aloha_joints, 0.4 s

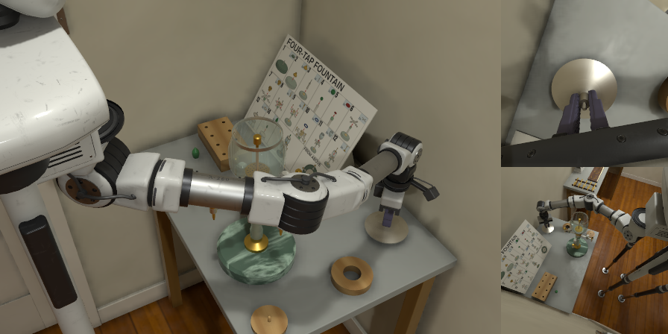R joints 41 81 -101 58 -93 76 71, 874 -132 44, 0 -1 -100, -79 -61 0, 14. Torso joints 675. Base. Camera 103 -743 1063, 38 63 -67, 85 -52 0
[0.715, 1.418, -1.758, 1.018, -1.615, 1.333, 1.241, 0.13, 0.675, 0.000, 0.000, 0.000]

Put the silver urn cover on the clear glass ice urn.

[0.751, 1.544, -1.697, 1.105, -1.549, 1.445, 1.272, 0.00, 0.675, 0.000, 0.000, 0.000]
